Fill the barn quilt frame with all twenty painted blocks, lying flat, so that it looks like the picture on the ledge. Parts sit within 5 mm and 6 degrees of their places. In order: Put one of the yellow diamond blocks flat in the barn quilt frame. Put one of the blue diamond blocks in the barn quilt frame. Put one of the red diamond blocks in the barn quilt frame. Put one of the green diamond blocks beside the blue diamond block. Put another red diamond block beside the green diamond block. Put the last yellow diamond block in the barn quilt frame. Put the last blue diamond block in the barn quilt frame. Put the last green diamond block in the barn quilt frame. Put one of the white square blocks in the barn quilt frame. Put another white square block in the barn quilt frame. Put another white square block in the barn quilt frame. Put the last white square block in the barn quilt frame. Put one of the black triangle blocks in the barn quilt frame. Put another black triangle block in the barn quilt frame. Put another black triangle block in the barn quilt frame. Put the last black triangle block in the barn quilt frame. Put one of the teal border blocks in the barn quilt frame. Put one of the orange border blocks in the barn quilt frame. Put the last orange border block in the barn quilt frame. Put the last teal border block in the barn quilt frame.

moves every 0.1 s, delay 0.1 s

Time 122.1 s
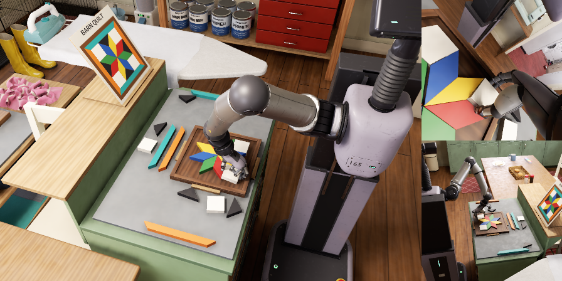C546 R516733445481598505593520469050t513507604i520570605m505570605r492536547e521623411

R501500500t500513499i500494500m500494499
Rt500504500i500498500m500498500
Rt500499500i500501500m500501500
Rt500498500i500502500m500502500
Rt500497500i500503500m500503500
Rt500496500i500504500m500504500
Rt500496500i500505500m500505500r500499504
Rt500498500r500499505
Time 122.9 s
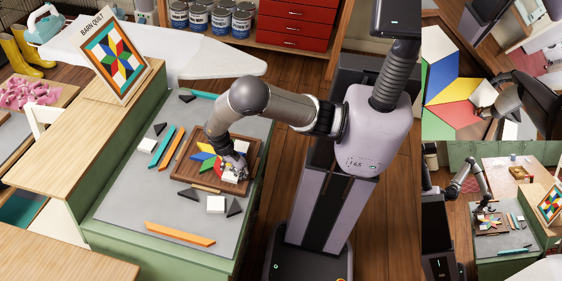C546 R516733445481598505593520469059t513503604i520574605m505574605r492536547e521624411

Rr500500506
Rr500499505
Rr500499504
hold
hold
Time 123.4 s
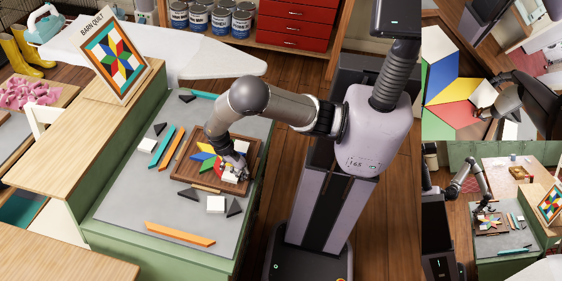C546 R516733445481598505593520469063t513501604i520577605m505577605r492534555e521624411

R501493500
R500486499500502500500
R498482494499508499500
R494483487499516498500
R490488479498526497500e504496500
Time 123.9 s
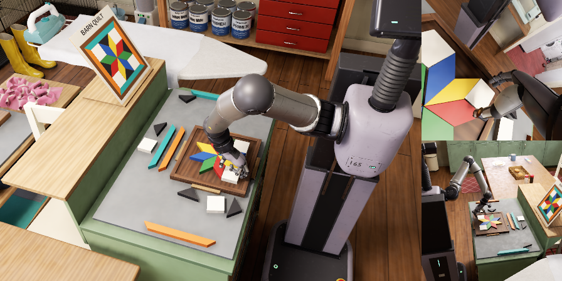C546 R516728443482598505590518462063t513501604i520577605m505577605r492534555e524621410

R487493474498532496500e500498503
R485497471497536495500
R485499471496538495500
R485500471495538496500
R486500471495538497500
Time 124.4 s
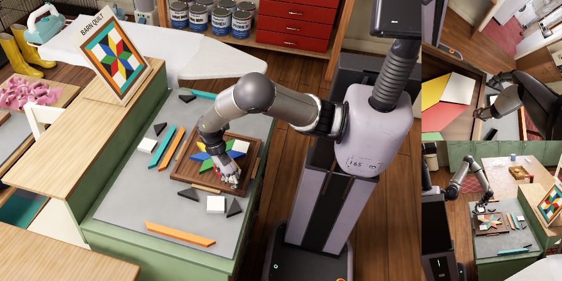C546 R510727432493599508560511421063t513501604i520577605m505577605r492534555e523621411

R486499471494538497500
R486499471494537498500e501495509
R487500475495533498500e501494510
R490502478496528499500
R493504484497521499500
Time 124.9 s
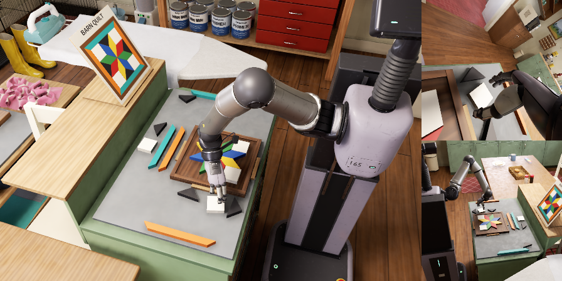C546 R504727420500600503512503401063t513501604i520577605m505577605r492534555e523619414

R495506489497515500500
R497506494498509500500
R499504497
hold
R501500499
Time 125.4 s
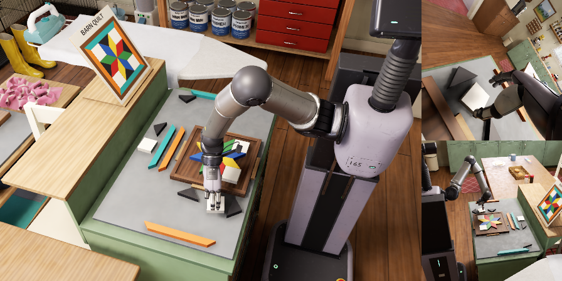C546 R502729417500600500498500400063t513501604i520577605m505577605r492534555e522620415

hold
hold
R501505500
R502510500
R502515500
R501516500
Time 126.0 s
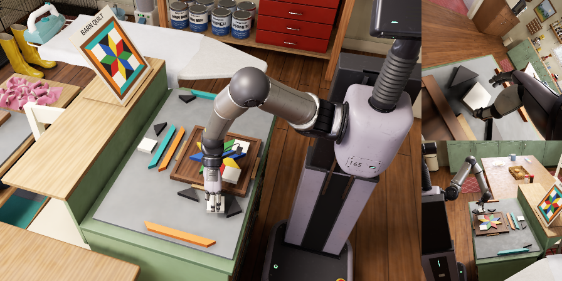C546 R503732417500600500498500400063t513501604i520577605m505577605r492534555e520622416

R501515500
R501512500
R501508500
R501505499
R501502499
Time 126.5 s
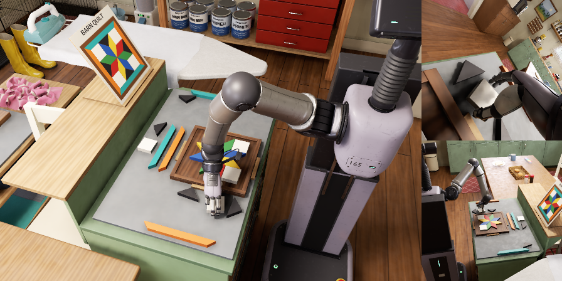C546 R502737417500600500498500400063t513501604i520577605m505577605r492534555e516625417

hold
hold
Rt500505500i500496500m500496500
Ri500495500m500495500
Rt500505500i500495500m500495500
Rt500505500i500495500m500495500
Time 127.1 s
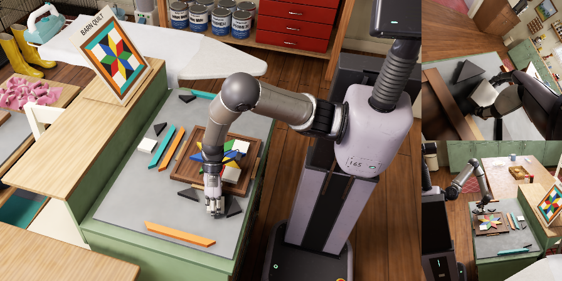C546 R502738417500600500498500400054t513506604i520573605m505573605r492534555e516626417

Rt500505500i500495500m500495500
Rt500503500i500499500m500499500
Rt500510500i500497500m500497499r500500499
Rt500516499i499494500m500494499r500500497
R501499500t501517499i499493500m500493499
R501494500t501517498i499491499m500491498
R501487500r500500498
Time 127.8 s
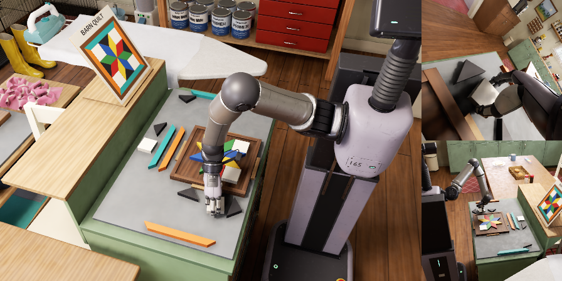C546 R502737417500600500498500400050t513508605i520571605m505571605r492534552e517625417

R501478500r500500498
R499472503501501500500m500492499r500500498
R492474516503504500500
R483479532504507500500r500500498
R475487545506510500500e494502508
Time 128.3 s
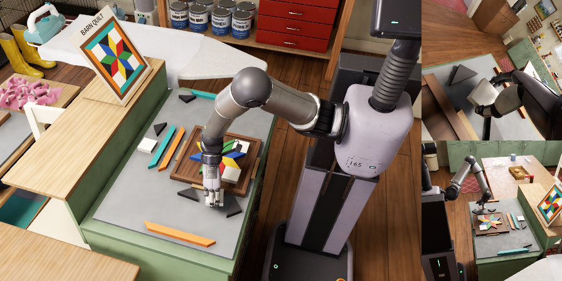C546 R500727421500600503494503400050t513508605i520571605m505571605r492534550e522620415

R471494551507511499500e487509512
R470498553508512499500r500501498
R471499552508511499500
R475499547507510499500
R479499540506509499500
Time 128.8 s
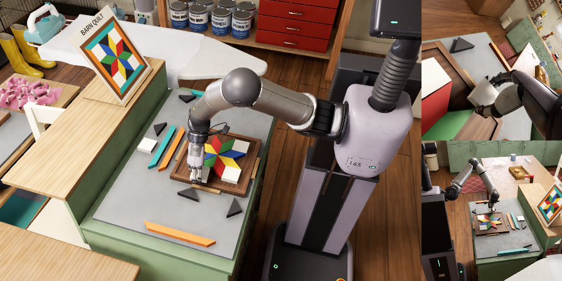C546 R487726444503599513478513403050t513508605i520571605m505571605r492535547e516625420

R484499530505507499500r499501500
R488499522504505500500
R493499513
R497499507501502500500
R499499503501501500500
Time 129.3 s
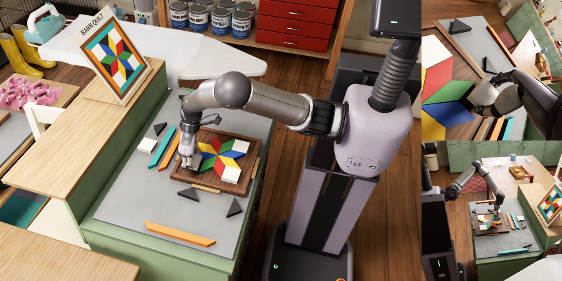C546 R482726453505598517471518406050t513508605i520571605m505571605r491536547e512629423

hold
hold
hold
R501503499
R501507499501500500500
R501512500501500499500
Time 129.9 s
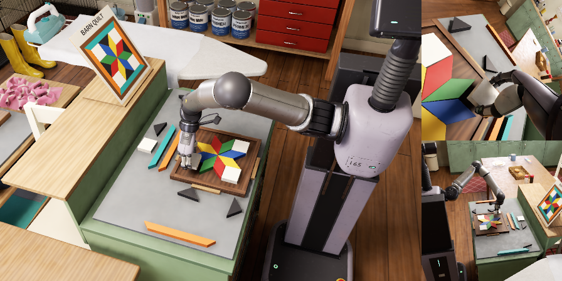C546 R482727454505598518471519406050t513508605i520571605m505571605r491536547e512630423

R501514500
R501513500
R501510500
R503506500
R504503501
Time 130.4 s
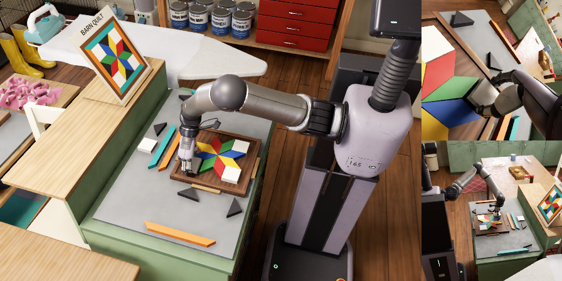C546 R482732454506598519471520406050t513508605i520571605m505571605r491536547e510632424

R505501501
R505500502
hold
hold
hold
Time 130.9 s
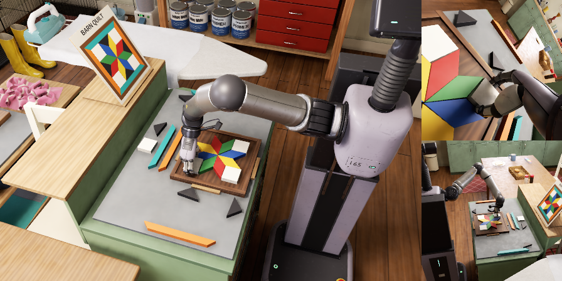C546 R483733455506598519471520406050t513508605i520571605m505571605r491536547e510632425

Rt501512499i500494500m499494499
Rt500504500i500498500m500498500
Rt500499500i500501500m500501500
Rt500498500i500502500m500502500
Rt500497500i500503500m500503500
Rt500496500i500504500m500504500
Rt500496500i500504500m500504500r500499504
Rr501498505
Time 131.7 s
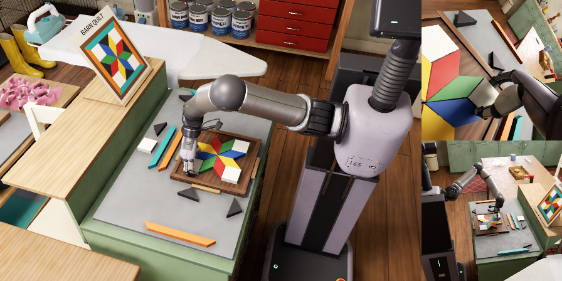C546 R483733455506598519471520406059t513503605i520575605m505575605r491536547e510632425

Rr501498505
Rr500499504
Rr500500503
hold
hold
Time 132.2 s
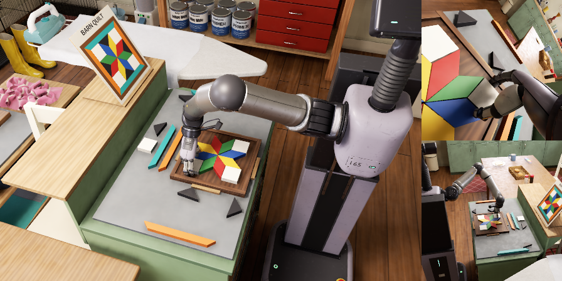C546 R483733455506598519471520406063t513501605i520577605m505577605r492534555e510632425

R501493499r500500501e502495501
R500487500500501500500
R495482504499506501500
R487483509499514501500
R478487514498523501500
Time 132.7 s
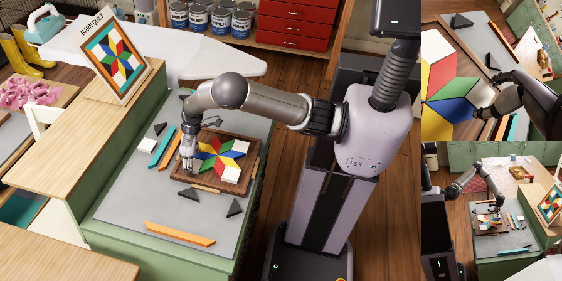C546 R481728456507598517465519408063t513501605i520577605m505577605r492534555e511630424

R471493519497530502500
R468497522496534503500
R467499522496536503500
R467499522497536504500
R467499522498536504500e496506511
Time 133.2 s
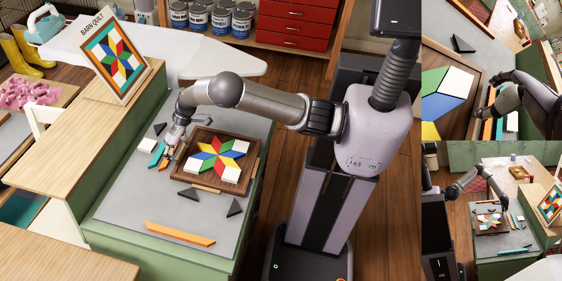C546 R468727464510599508425513435063t513501605i520577605m505577605r492534555e508634429

R467499522498536504500
R467499522498536505500
R467499522499536505500
R467499521500536505500
R468499521500535505500
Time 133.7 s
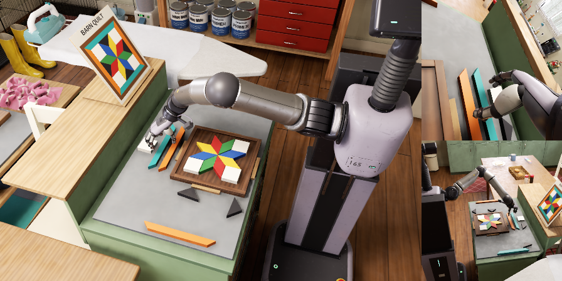C546 R453727474507600501402507483063t513501605i520577605m505577605r492534555e507637432

R468499520501535505500
R472500519501531504500
R476501515501527504500
R482504511501520503500
R488505508501514502500
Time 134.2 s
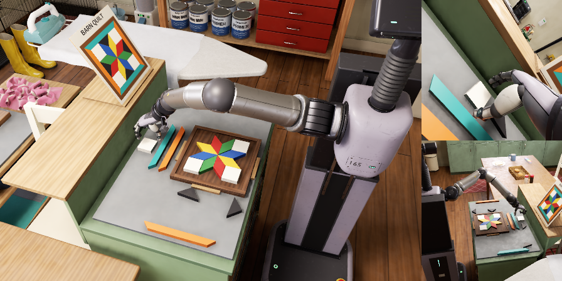C546 R441727481501600499404501527063t513501605i520577605m505577605r492534555e505641432

R493505504501508501500
R497504502501504501500
hold
hold
hold
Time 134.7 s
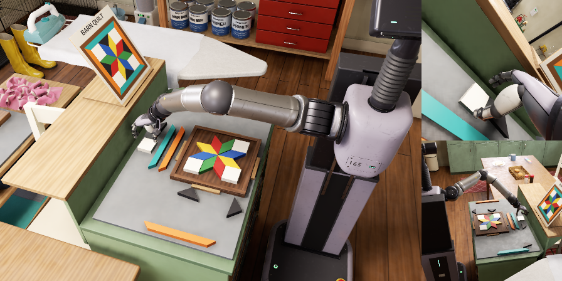C546 R438729483500600500406500534063t513501605i520577605m505577605r492534555e504643433

R501504499
R502509499
R502515499
R501516499
R501515500e498506510
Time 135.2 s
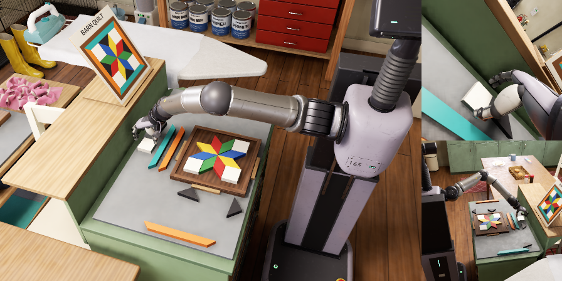C546 R439733483500600500406500534063t513501605i520577605m505577605r492534555e503645434

R501512499
R501509499
R501505499
R501502499
hold
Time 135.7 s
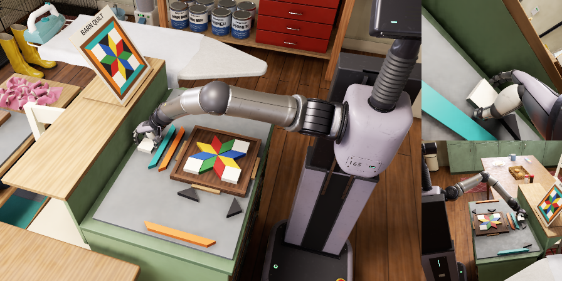C546 R438737482500600500406500534063t513501605i520577605m505577605r492534555e503646437

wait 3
Rt500504500i500495500m500496500
Rt500505500i500494500m500495500
Rt500505500m500495500
Rt500505500i500494500m500495500
Rt500501500i500496500m500495500
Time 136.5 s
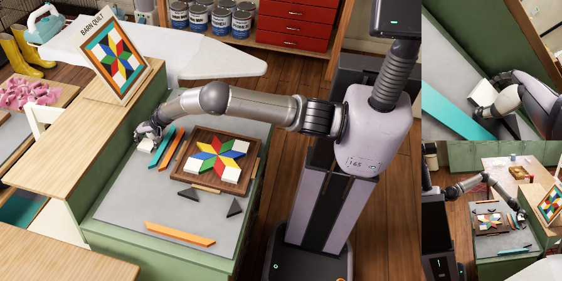C546 R438738482500600500406500534054t513505605i520572605m505572605r492534555e503646437

Rt500506500i500497500m500498500
Rt500513499i499496500m500496499r500500498
Rt501518499i499494500m500495499
R501498500i499493500m500494499r500500497
R501493500t501517498i500490499m500491498
R501487499r500500498
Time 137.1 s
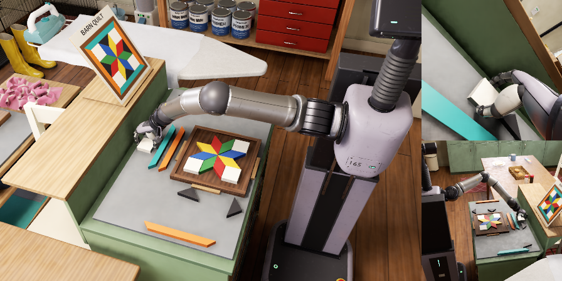C546 R438737483500600500406500534050t513508605i520571605m505571605r492534553e503646437

R502478499r500500498
R505472499m500492499r500500498
R521473502499500498500
R538479504498499496500r500500498
R553487506498499495500
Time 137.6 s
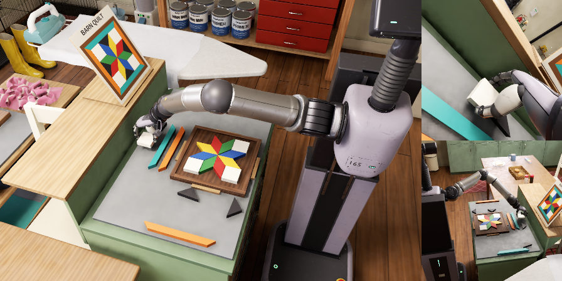C546 R442728483501600500406501534050t512507604i520570605m506570605r492534550e505640432

R559493506498498495500
R562497507498498494500r500501498
R563499506498498494500
R563500507498498494500
R562500506498499494500e503493501
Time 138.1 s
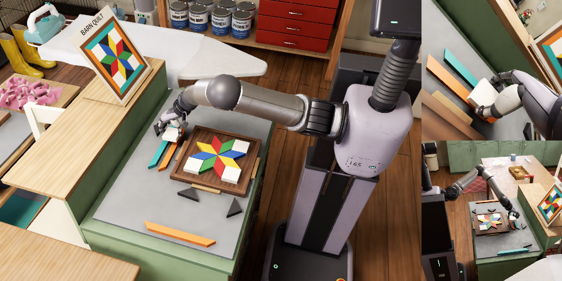C546 R467726486509600497406509532050t512507604i520570605m506570605r492535548e508634428

R555499506498499494500t502517499r500501499
R547499505499499495500
R536500504499499496500
R526500502499499497500
R517499501
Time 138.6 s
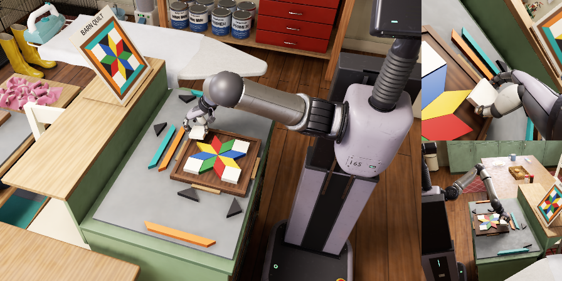C546 R488726489516599495406516530050t513507605i520570605m506570605r492536547e509633429

R510499500
R505499500500500499500
hold
hold
hold
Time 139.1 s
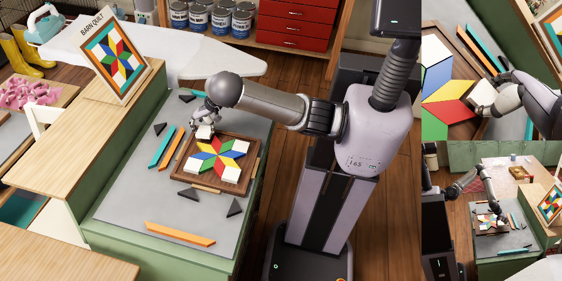C546 R492726489517598495406518529050t513507605i520570605m506570605r492536547e509633429

R501503501
R502507503
R502512503499500499500
R502514502
R501513500
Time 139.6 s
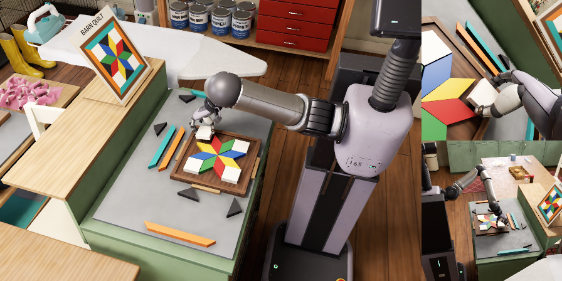C546 R492729490518598494406519529050t513507605i520570605m506570605r492536547e507635431

R501510499
R502506497
R503503496
R503501495
R502500496
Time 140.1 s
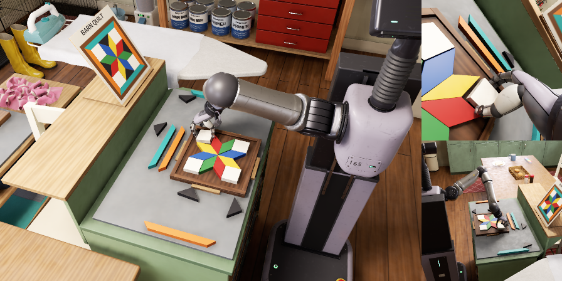C546 R493733489518598494406520529050t513507605i520570605m506570605r492536547e507636432

R502500497
hold
hold
R501499499
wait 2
Rt501509500i499496500m500496500
Rt500501500i500499500m500499500
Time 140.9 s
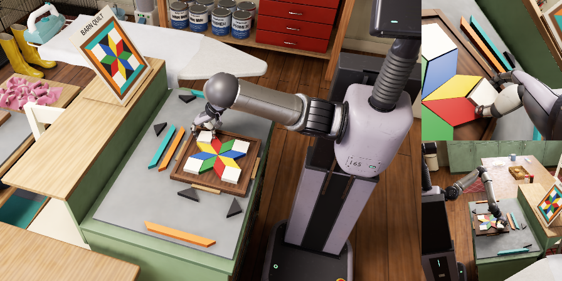C546 R493733489518598494406519529050t513507605i520570605m506570605r492536547e507636432

Rt500499500i500502500m500502500
Rt500498500i500503500m500503500
Rt500497500i500504500m500504500
Rt500495500i500505500m500505500r500499502
Rt500497500i500504500r500499504
Rr500498505
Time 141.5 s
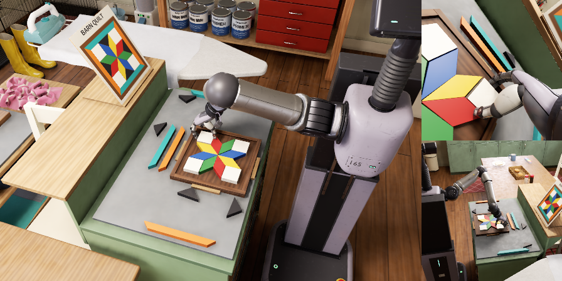C546 R493733489518598494406519529061t513502605i520575605m506575605r492535547e507636432

Rr500499505
Rr500500505
hold
Rr500500502
hold
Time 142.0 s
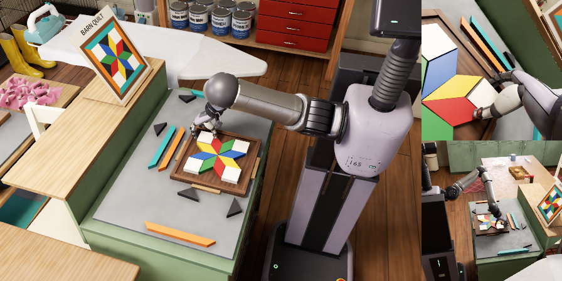C546 R493733489518598494406519529063t513501605i520577605m506577605r492534555e507636432

hold
R501494499
R501489499
R501486499
R501488499
R501492500
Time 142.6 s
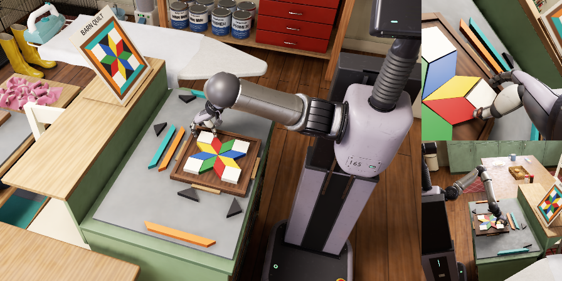C546 R493730488518598494406519529063t513501605i520577605m506577605r492534555e508634430

hold
hold
hold
R499496505501501501500t500503500i500496500m500496500
R496494512501502502500t500504500
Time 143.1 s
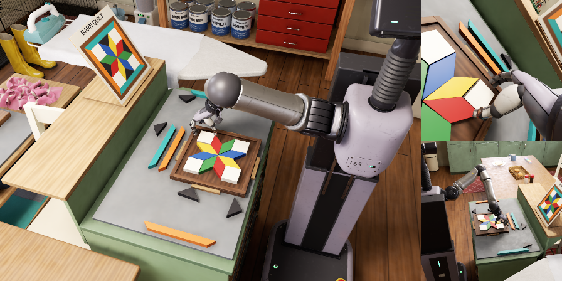C546 R493728489518598494406519529062t513502605i520576605m506576605r492534555e508634430

R492493524501503502500t500501500i500499500m500499500
R489495535501504503500t500507500i499497500m500497500r500500499
R484497546501506504500t499501500i499498500m500499500r500500501
R482499555502507505500t500507500i499495500m499496500r500500499
R480499559502508505500t500499500i500501500m500501500r500500501
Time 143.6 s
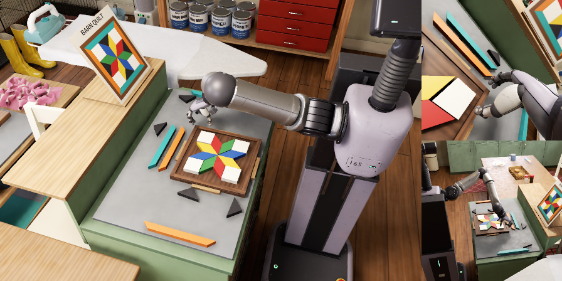C546 R487726505513599494408514536052t513507605i519571605m506572605r492534555e505641439

R480499560503508505500m500501500
R480499560503508505500
R480499560503508506500
R479499561503508506500
R479499559504508505500
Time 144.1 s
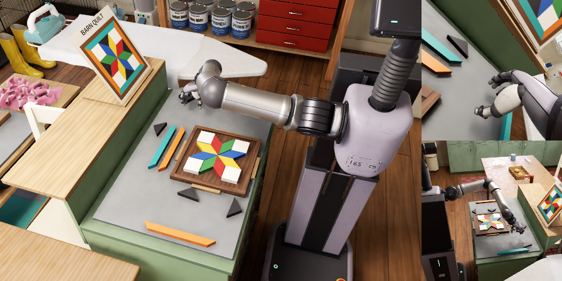C546 R477726531506600496412507547054t513506605i520573605m505573605r492534556e503657455

R482501553504507505500
R485502544503506504500
R489504532502505504500
R493504522
R496504512502502502500
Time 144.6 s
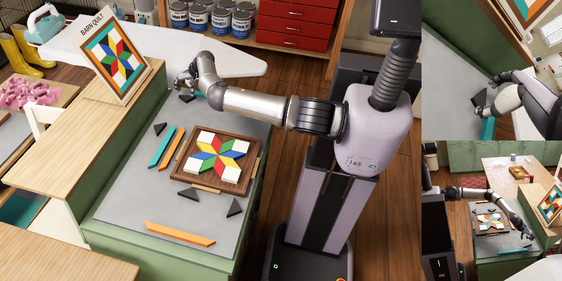C546 R470728550501600499416501554054t513506605i520573605m505573605r492534556e507671469

R498503506
R499501501501501501500
hold
hold
hold
hold
